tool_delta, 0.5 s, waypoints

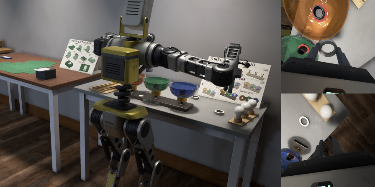R 478 401 1395, 0 100 0, 34 0 -94, 28. L 73 415 1853, 0 100 1, 24 -1 97, 55. Base. Camera 599, 1 30 95, 100 -5 0

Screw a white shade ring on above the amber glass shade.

R501500500 L553466485501500395490 B500500500
